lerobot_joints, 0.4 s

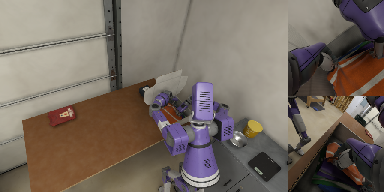R joints 88 51 -68 104 102 -71 -57, 435 -119 76, 0 0 -100, -21 98 0, 0, tips 16 43 122, 22 58 125, 4 57 124, -13 53 122. L joints 108 8 -92 62 102 -49 -32, 576 -109 77, 0 0 -100, -21 98 0, 0, tips 16 -49 121, 19 -58 125, 4 -51 123, -13 -51 121. Torso joints 408. Base. Camera -447 664 1390, 66 -28 -70, -31 -95 8
{"right_j1.pos": 87.6, "right_j2.pos": 51.0, "right_j3.pos": -67.8, "right_j4.pos": 104.5, "right_j5.pos": 101.6, "right_j6.pos": -70.7, "right_j7.pos": -57.1, "right_grip.pos": 0, "right_thumb_x.pos": 16.1, "right_thumb_y.pos": 43.5, "right_thumb_z.pos": 121.5, "right_index_x.pos": 22.0, "right_index_y.pos": 57.8, "right_index_z.pos": 125.0, "right_middle_x.pos": 3.7, "right_middle_y.pos": 56.5, "right_middle_z.pos": 124.2, "right_ring_x.pos": -12.7, "right_ring_y.pos": 53.2, "right_ring_z.pos": 122.0, "left_j1.pos": 108.1, "left_j2.pos": 8.4, "left_j3.pos": -92.1, "left_j4.pos": 61.7, "left_j5.pos": 101.7, "left_j6.pos": -49.5, "left_j7.pos": -31.9, "left_grip.pos": 0, "left_thumb_x.pos": 16.3, "left_thumb_y.pos": -48.6, "left_thumb_z.pos": 120.8, "left_index_x.pos": 19.0, "left_index_y.pos": -58.1, "left_index_z.pos": 125.2, "left_middle_x.pos": 4.4, "left_middle_y.pos": -50.8, "left_middle_z.pos": 122.6, "left_ring_x.pos": -12.9, "left_ring_y.pos": -51.1, "left_ring_z.pos": 121.5, "t1.pos": 407.6, "forward.pos": 0.0, "left.pos": 0.0, "turn_left.pos": 0.0}

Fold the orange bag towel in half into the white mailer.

{"right_j1.pos": 87.3, "right_j2.pos": 51.6, "right_j3.pos": -67.5, "right_j4.pos": 104.1, "right_j5.pos": 102.0, "right_j6.pos": -71.0, "right_j7.pos": -58.2, "right_grip.pos": 0, "right_thumb_x.pos": 17.3, "right_thumb_y.pos": 57.5, "right_thumb_z.pos": 115.4, "right_index_x.pos": 20.6, "right_index_y.pos": 45.1, "right_index_z.pos": 120.1, "right_middle_x.pos": 4.1, "right_middle_y.pos": 52.0, "right_middle_z.pos": 122.2, "right_ring_x.pos": -12.7, "right_ring_y.pos": 53.1, "right_ring_z.pos": 122.0, "left_j1.pos": 107.7, "left_j2.pos": 7.1, "left_j3.pos": -91.9, "left_j4.pos": 60.0, "left_j5.pos": 101.6, "left_j6.pos": -49.3, "left_j7.pos": -32.5, "left_grip.pos": 0, "left_thumb_x.pos": 19.8, "left_thumb_y.pos": -76.3, "left_thumb_z.pos": 103.7, "left_index_x.pos": 19.9, "left_index_y.pos": -35.0, "left_index_z.pos": 114.8, "left_middle_x.pos": 5.1, "left_middle_y.pos": -45.5, "left_middle_z.pos": 119.7, "left_ring_x.pos": -12.9, "left_ring_y.pos": -51.5, "left_ring_z.pos": 121.5, "t1.pos": 407.6, "forward.pos": 0.0, "left.pos": 0.1, "turn_left.pos": 0.0}
